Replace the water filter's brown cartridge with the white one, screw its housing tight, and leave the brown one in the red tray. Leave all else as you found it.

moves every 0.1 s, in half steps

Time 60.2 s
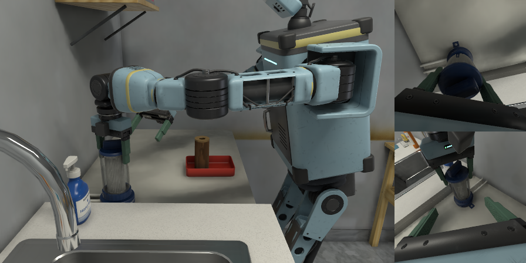C519 R455584486458560432415500553110e518580583 L439592458501600499583499444081e505535420

L498500502503610504500
L498500502503612504500
L498500502503612504500
L499500504505608503500
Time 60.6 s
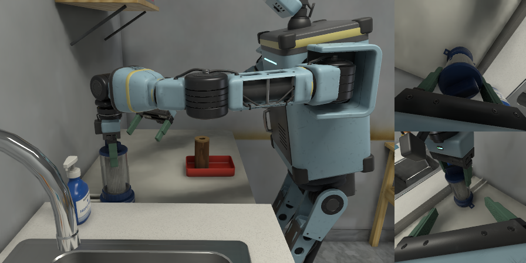C519 R455584486458560432415500553110e518580583 L439592458501600498515498401081e505535420

L499500504504588501500
L499500504504564501500
L499500504504534501500
hold
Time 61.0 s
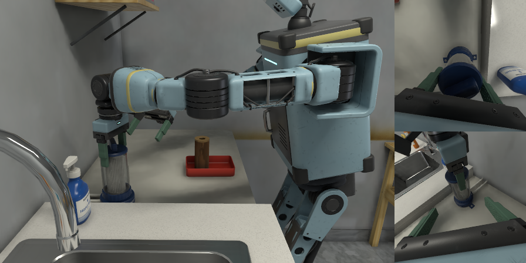C519 R455584486458560432415500553110e518580583 L439593458500600498467498406081e505535420

hold
L499500504504500499519
L499500506504496499500
L499500506504476499500
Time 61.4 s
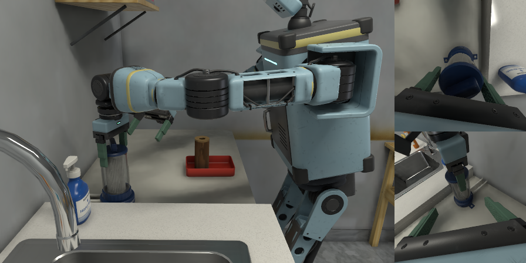C519 R455584486458560432415500553110e518580583 L439592459500600499467499406095e505535420

L500500500502452500500
L500500498502422500500e500494500
L500500498502400498500
L500500500500392498500
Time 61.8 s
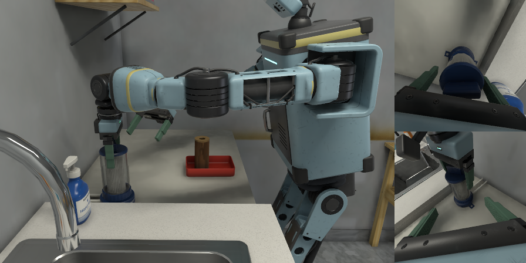C519 R455583486458560432415500553110e518579583 L439592459500600500519500402100e506534420

L502504500500390498500
L500500500500390500500
L500498500500390500500
L500500500500388498500
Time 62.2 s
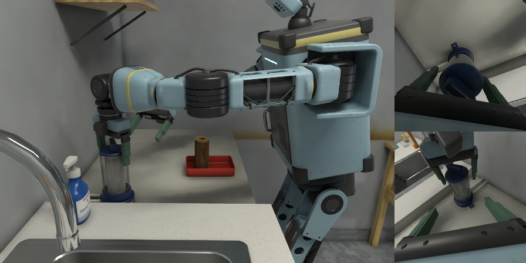C519 R455584486458560432415500553110e518579583 L439592459500600500585500448100e506534420

L500500500502388498500
L500500500502390500500
L500500500500390500500
L500500500500388498500
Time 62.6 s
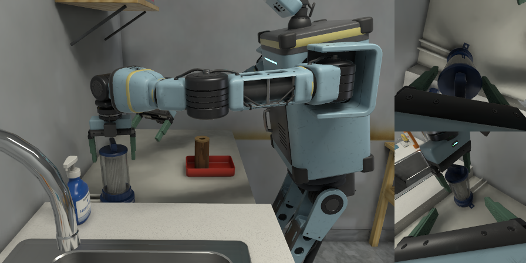C519 R455584486458560432415500553110e518579583 L439593459500600500596500527100e506535420

L500500500500388498500
L500500500500390500500
L500500500500390500500
L500500500500390498500
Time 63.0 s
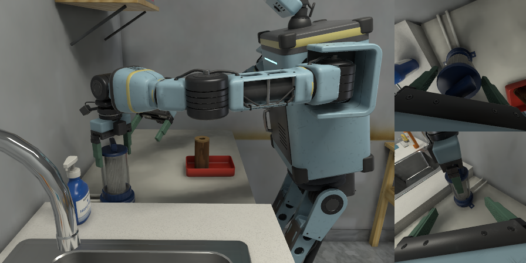C519 R455584486458560432415500553110e518579583 L439592459500600500545500589100e506535420

L500502500500394498500
L500502500500412500500e500494498
L500500500500436500460
L500498498500466500460
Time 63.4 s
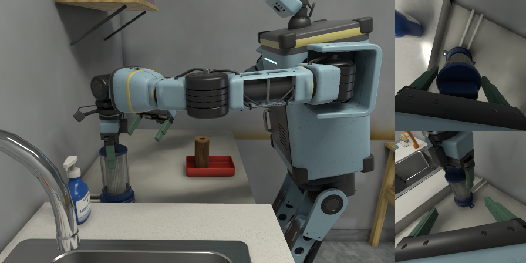C519 R455584486458560432415500553110e518579583 L439593459500600500481500598093e506534420

L502500498500488500460
L501498504502500500460
L500498502502504500490
L500500502500522500490
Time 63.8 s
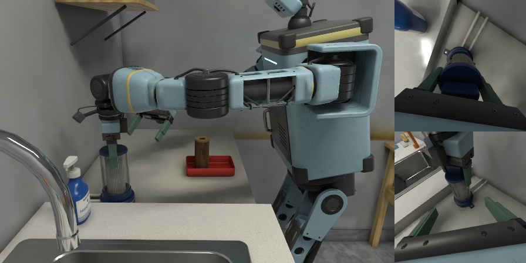C519 R455584486458560432415500553110e518579583 L439593458500600500476500597080e506534420

L500500502500544502490
L500500502500570502500
L500500502500592502500
L500500502500600502500
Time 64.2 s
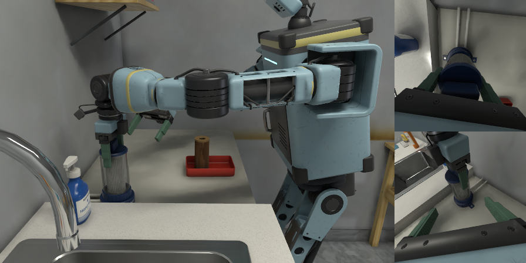C519 R455584486458560432415500553110e518579583 L439593458500600500524500597080e506534420

L500500502500600502500
L500500502500600502500
L500500502500602502500
L500500502500602502500
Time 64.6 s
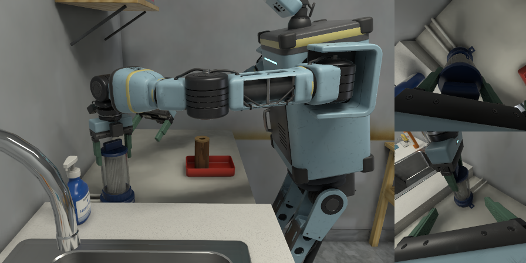C519 R455584486458560432415500553110e518579583 L439593458500600500584500554080e506535420

L500500502500600502500
L500500502500600502500
L500500502500600502500
L498500502500600502500
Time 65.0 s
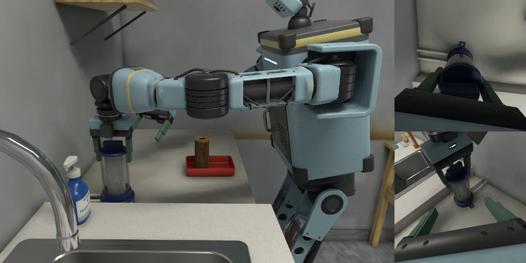C519 R455584486458560432415500553110e518579583 L439593458501600500598499483080e506535420

L498500502500602502500
L498500502501602504500
L498498502503600504500
L498498502503600504500
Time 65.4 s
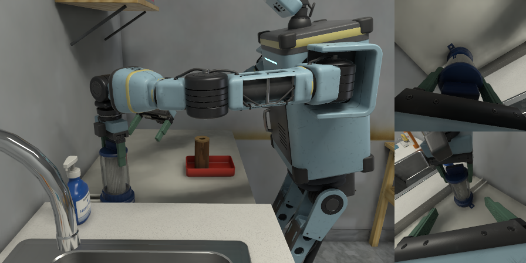C519 R455584486458560432415500553110e518579583 L439593458501600499560498420080e505535421

L498498502503598504500
L499498504503580504500
L499498504503558504500
L499498504504532501500
